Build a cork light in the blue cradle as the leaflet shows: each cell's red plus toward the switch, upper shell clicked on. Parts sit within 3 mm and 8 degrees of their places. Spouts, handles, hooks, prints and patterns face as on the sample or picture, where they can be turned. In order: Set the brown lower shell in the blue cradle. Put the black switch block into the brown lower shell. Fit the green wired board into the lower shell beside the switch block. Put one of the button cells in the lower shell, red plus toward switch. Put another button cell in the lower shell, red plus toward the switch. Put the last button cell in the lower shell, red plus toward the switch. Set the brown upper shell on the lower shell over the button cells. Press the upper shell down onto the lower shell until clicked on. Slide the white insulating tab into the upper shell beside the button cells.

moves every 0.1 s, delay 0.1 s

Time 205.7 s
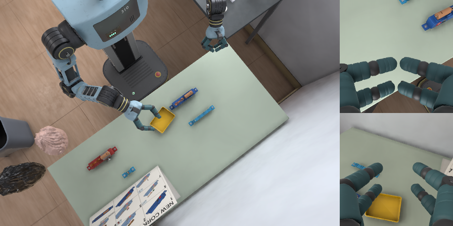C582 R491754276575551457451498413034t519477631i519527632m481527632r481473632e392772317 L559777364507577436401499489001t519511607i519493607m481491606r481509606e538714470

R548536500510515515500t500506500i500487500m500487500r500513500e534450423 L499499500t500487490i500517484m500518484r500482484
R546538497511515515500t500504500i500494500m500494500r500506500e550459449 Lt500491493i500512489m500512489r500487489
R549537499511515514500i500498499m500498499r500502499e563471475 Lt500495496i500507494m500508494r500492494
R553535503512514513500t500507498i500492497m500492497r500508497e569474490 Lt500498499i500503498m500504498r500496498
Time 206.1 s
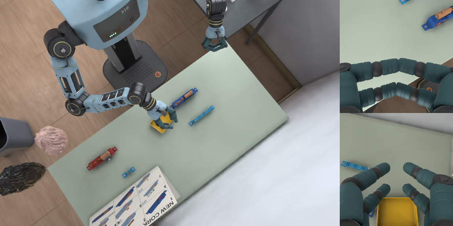C582 R507766276558567453438499422017t519484631i519517632m481517632r481483632e401760298 L559777364507577436401500489000t519507605i519497604m481495604r481505604e538714471

R554535506513513513500t500501500i500497500m500497500r500503500e571470497 Lt500502501i500498501m500499501r500501501
R553534506513513512500e569465502 Lt500505503i500494504m500495503r500505503
R551532506513512510500i500501501m500501501r500499501e568461509 Li500495503m500495502
R545527505511511508500e561462516
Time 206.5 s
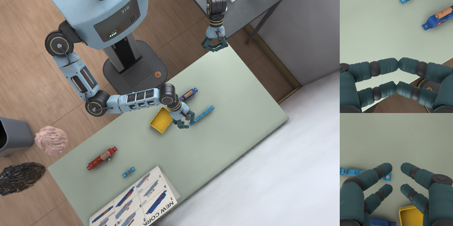C582 R526779277538581456426499433011t519486631i519514631m481514631r481486631e426749296 L559777364507577436401499489000t519511607i519494606m481492606r481508606e538714471

R535521505509509506500e550468520 Lt500495496i500506495m500506495r500494495
R523516504506506504500e536477518 Lt500488491i500515487m500515487r500485487
R513513503e521487513 Lt500486489i500518483m500518483r500482483
R505510502502501500500e510494507 Lt500492494i500512490m500513490r500488490
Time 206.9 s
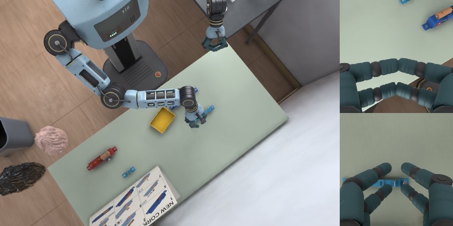C582 R538788278527588461419499441012t519486631i519514631m481514631r481486631e445738302 L559777364507577436401499489000t519507605i519497603m481495604r481505604e538714471

R501508501 Lt500495497i500507495m500508494r500492494
R499505500 Lt500499499i500503498m500504498r500497498
Lt500502502i500498502m500499501r500501501
Lt500505503i500494504m500495503r500505503
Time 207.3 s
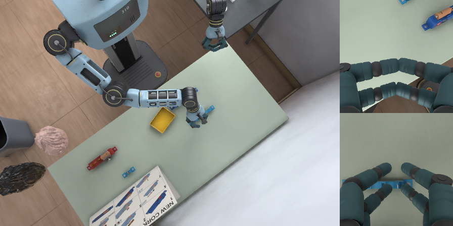C582 R539790278527588462419500441012t519486631i519514631m481514631r481486631e447737303 L559777364507577436401499489000t519508605i519497604m481495605r481506605e538714471

hold
Li500496502
Lt500495496i500506495m500506495r500494495
Lt500488491i500515487m500515487r500485487
